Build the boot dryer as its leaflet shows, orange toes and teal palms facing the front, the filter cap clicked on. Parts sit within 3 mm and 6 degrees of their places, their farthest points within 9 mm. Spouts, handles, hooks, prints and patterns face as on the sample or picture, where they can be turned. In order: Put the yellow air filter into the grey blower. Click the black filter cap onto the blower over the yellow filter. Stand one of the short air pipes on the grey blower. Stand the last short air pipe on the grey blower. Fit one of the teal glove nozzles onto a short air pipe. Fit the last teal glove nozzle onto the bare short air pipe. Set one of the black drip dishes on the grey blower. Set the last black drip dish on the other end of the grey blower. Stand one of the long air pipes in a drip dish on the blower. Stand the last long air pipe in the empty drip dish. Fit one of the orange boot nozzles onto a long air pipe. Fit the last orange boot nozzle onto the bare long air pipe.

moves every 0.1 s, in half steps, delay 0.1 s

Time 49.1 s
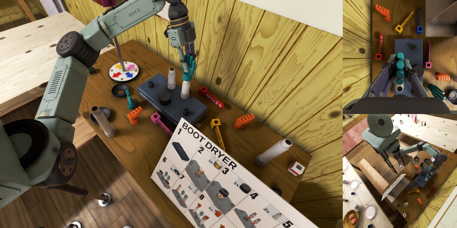C556 R518605375527592472429500430017e422585368

R498518500
R500522500
R500530500
R500534502e492510501
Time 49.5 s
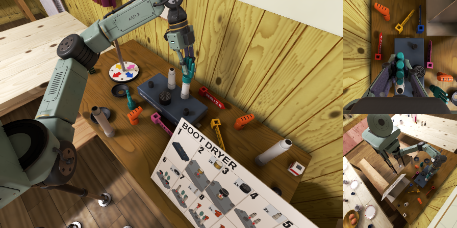C556 R518607375528592473429501430017e421586368

R500538502
R500540500
hold
R502526500
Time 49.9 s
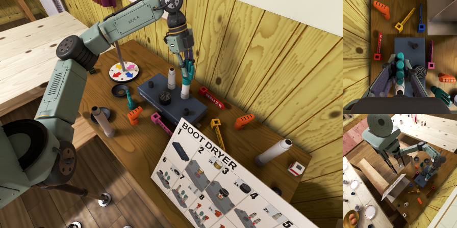C556 R518610375529592473429501430017e420587369

hold
hold
R500512500
R500502500
R500500500
